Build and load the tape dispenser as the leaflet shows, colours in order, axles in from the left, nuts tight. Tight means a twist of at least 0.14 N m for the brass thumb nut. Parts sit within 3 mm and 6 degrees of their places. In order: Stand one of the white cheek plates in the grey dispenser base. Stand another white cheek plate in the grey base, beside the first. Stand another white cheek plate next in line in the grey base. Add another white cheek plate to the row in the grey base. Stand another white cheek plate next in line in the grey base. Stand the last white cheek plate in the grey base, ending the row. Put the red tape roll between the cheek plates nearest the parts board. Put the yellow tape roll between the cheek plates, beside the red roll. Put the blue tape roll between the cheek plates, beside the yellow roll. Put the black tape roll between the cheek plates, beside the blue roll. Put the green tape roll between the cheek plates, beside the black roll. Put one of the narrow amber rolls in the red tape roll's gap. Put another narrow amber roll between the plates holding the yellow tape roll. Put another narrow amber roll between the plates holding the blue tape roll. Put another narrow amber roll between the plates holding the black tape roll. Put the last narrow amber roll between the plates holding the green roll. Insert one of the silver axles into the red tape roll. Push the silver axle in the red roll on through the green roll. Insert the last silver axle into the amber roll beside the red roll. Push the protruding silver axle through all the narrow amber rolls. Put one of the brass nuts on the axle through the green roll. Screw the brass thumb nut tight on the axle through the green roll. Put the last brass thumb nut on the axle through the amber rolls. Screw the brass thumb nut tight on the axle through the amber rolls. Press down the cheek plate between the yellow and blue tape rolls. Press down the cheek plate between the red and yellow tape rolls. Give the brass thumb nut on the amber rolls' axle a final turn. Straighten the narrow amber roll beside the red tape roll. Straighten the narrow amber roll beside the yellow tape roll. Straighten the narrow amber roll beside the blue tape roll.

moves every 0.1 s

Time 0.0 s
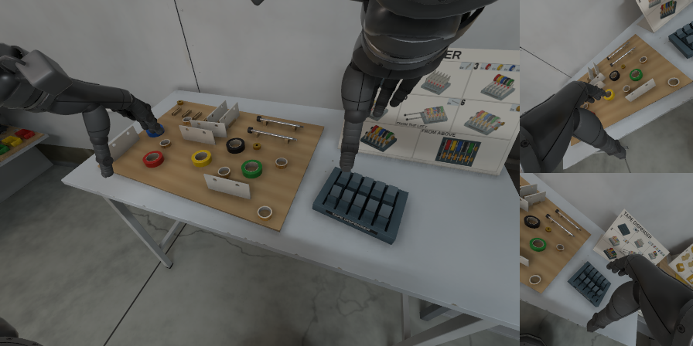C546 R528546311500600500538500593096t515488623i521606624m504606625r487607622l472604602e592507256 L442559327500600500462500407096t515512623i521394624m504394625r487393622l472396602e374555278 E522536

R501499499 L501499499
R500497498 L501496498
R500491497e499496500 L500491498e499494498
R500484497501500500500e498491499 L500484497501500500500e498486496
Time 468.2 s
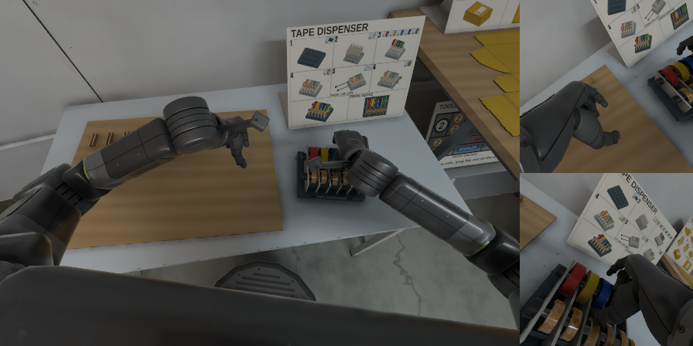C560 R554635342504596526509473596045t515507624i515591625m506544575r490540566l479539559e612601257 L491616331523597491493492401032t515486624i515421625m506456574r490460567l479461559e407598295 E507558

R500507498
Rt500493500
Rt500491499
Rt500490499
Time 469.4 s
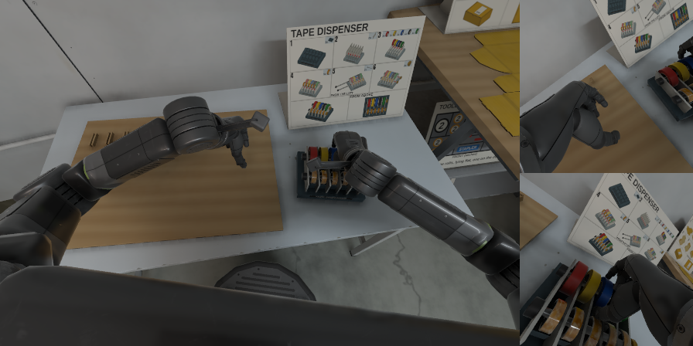C560 R554636342504597526509474596037t514510625i515580625m506544575r490540566l479539559e612602257 L491616331523597491493492401032t515486624i515421625m506456574r490460567l479461559e407598295 E507558

R500503497t501506499i500494500m500500498r500500499l500500499
R500503497500499500500t501511499i501490499m500500497r500500497l501500497
R499502498500499501500i501488499m500500497
Rm500500497r500500497l501501497
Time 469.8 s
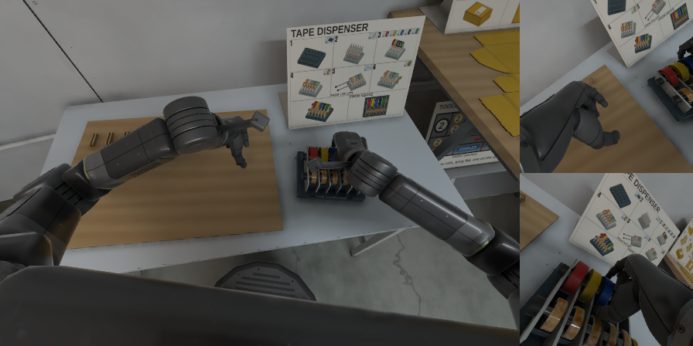C560 R554636342503597525509474596035t514512624i515581625m506544572r491540563l479539557e612601256 L491616331523597491493492401032t515486624i515421625m506456574r490460567l479461559e407598295 E507558

R499502499501499501500m500500497r500500497l501500497
Rm500500497
Rm500500497r500500497l500500498
hold
Rm500500497r499501497l500501498
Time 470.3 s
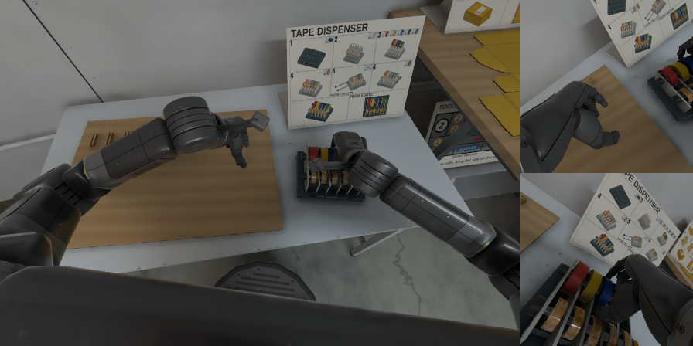C560 R554636342502597526508474596035t513512624i515581625m506544567r491540559l479540553e612601256 L491616331523597491493492401032t515486624i515421625m506456574r490460567l479461559e407598295 E507558

hold
Rt502509500m500500497
Rt502507499i501491499l500501499
Rt500502500i500497500m500500501l500500501
R499503499t500499500i500501500r500500501
Ri500501500
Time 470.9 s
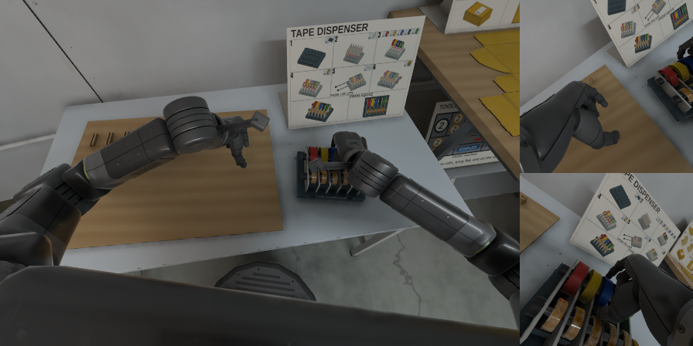C560 R553636342502597526508474596036t513512624i514582625m506544565r490541558l478540553e612601256 L491616331523597491493492401032t515486624i515421625m506456574r490460567l479461559e407598295 E507558

Rt500498500i500502500l501500500
Rt501497500i500502500
R500502499t501493500i500506500m500500501r500500501l500499501
R500497498t503488500i501508500m500500505r500500502l500498502
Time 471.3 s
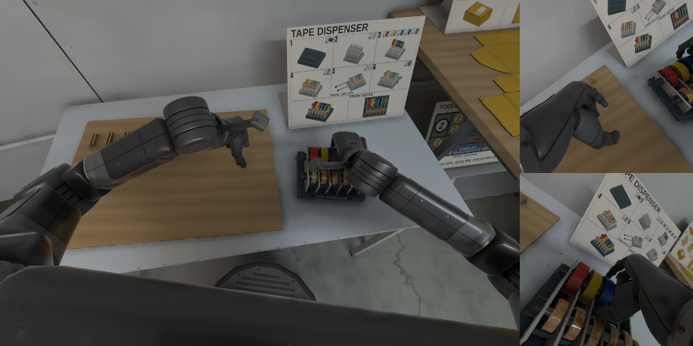C560 R553636342502597526508474596038t512511625i514585625m506544566r490540559l479540553e612601256 L491616331523597491493492401032t515486624i515421625m506456574r490460567l479461559e407598295 E507558

R500488498t503487499m500500506l501498503
R500471498t504487499m500500506r500500502l501499503e505490508
R500456499r500500502e506485513
R500457499t501499500m500500502r500500502l500500502e504486513
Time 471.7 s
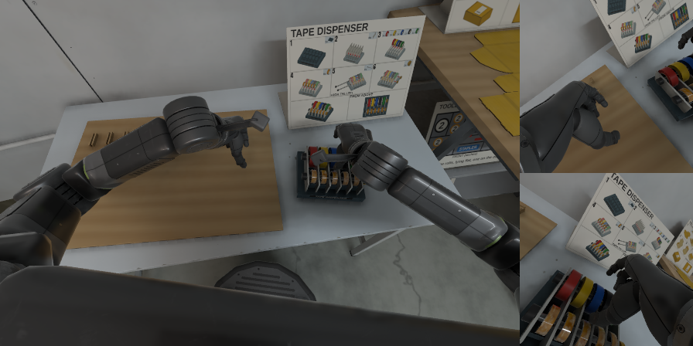C560 R553626342502596526508474596055t516497624i515591625m506544573r490540562l479538556e614598259 L491616331523597491493492401032t515486624i515421625m506456574r490460567l479461559e407598295 E507558

R499467500t499504500r500500502e502490511
R500482500t499505500r500500502
R500492500r500500502l500500501
Rr500500502
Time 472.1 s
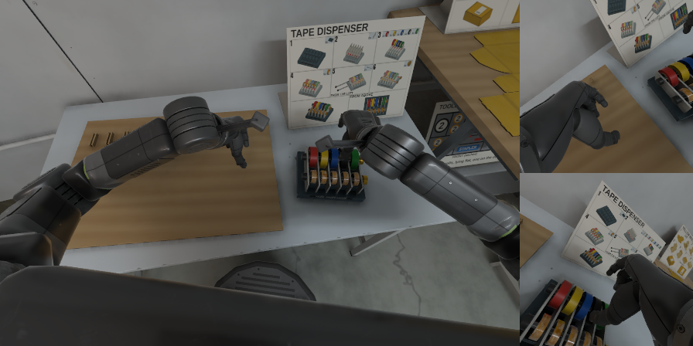C560 R553617342502596526508474596051t516502624i515591625m506544574r490540564l479538558e615595262 L491616331523597491493492401032t515486624i515421625m506456574r490460567l479461559e407598295 E507558

Rr500500502l500501501
R501499499t500504500i500497500l500501501 L500499499
R509498499499500500500t500510500i500491500 L501496499
R521496500t500503500i500498500 L503493499
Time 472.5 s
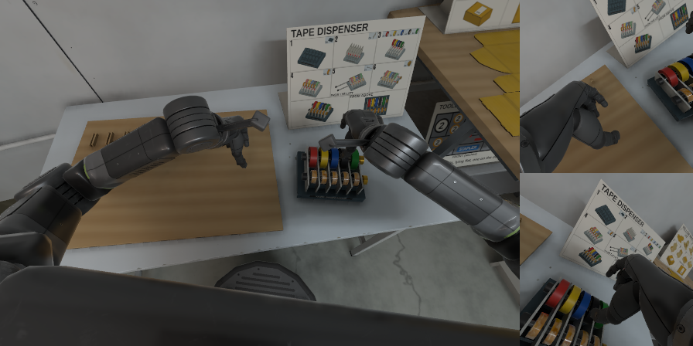C560 R556617342502597525508475596042t516508624i515586625m506544574r490540566l478539559e616594261 L492615331523597491493492401032t515486624i515421625m506456574r490460567l479461559e407598295 E507558

R540493500498500500500t500507500i500494500m500500499r500500499 L504491499
R554491500497500501500t500502500i500498500m500500501r499500500 L504492498500501501500
R561489500497500501500t500505500i500495500
R558490499497500500500t500501500i500499500m500500501r500500501
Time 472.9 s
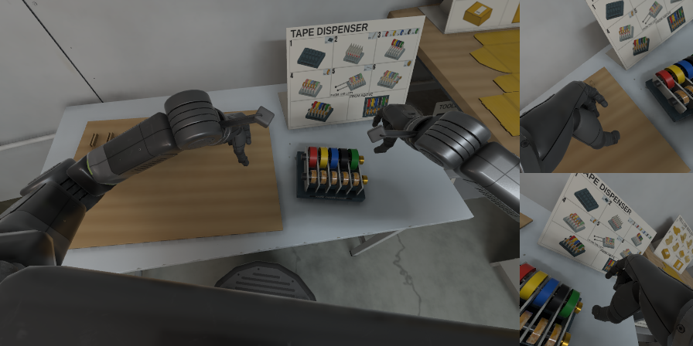C560 R578613342501598522508478597036t516512624i515582625m506544575r490540566l478539559e626584251 L493613331522597491492492401032t515486624i515421625m506456574r490460567l479461559e409598297 E507558

R545491499497500500500t500505500i500494500m500500499r500500499e519470478 L499499500
R530493500t500501500i500498500m499500500r501500500
R515496500t500502500i500498500
Rr500500501
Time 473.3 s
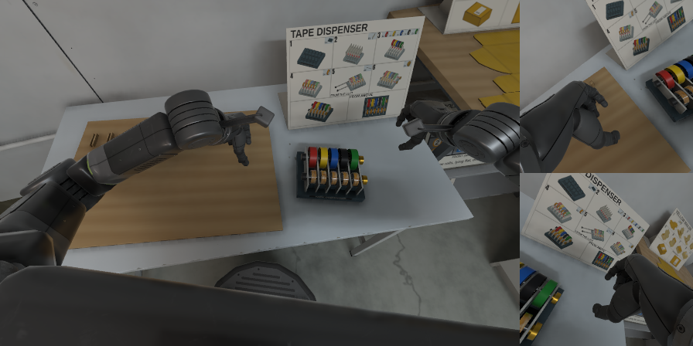C560 R589612342501598519508481598033t515514624i515579625m506544574r490540566l478539559e632575244 L493613331522597491492492401032t515486624i515421625m506456574r490460567l479461559e409598297 E507558

hold
Rm501500500
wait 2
R498499500
hold
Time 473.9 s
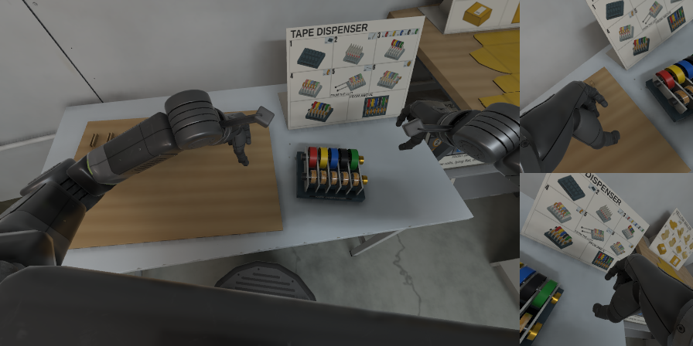C560 R589612342501598519508481598032t515514624i515579625m506544574r490540566l478539559e632575244 L493613331522597491492492401032t515486624i515421625m506456574r490460567l479461559e409598297 E507558

hold
R499499499
hold
hold
